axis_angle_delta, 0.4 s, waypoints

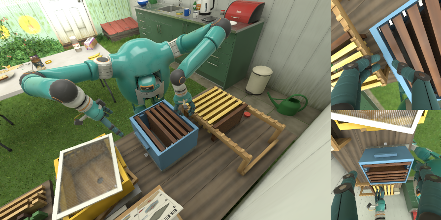R 451 -249 1060, -9 36 -93, -97 -22 1, 126, tips 0 -75 146, 12 74 146, -12 74 146. L 434 110 940, 5 16 -99, -30 -94 -17, 25, tips 0 22 145, 12 -20 146, -12 -20 146. Base. Camera 933 -159 1528, -68 21 -70, 37 93 -8

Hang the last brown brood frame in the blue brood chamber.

right position: 0.0 0.0 0.0; rotation: -0.93 0.36 0.09 0.1; thumb: 0.0 0.0 0.0; index: 0.0 0.0 0.0; middle: 0.0 0.0 0.0
left position: 2.9 13.2 -0.5; rotation: -0.10 0.07 -0.99 28.5; thumb: 0.0 0.0 0.0; index: 0.0 0.0 0.0; middle: 0.0 0.0 0.0
base: 0.0 0.0 0.0
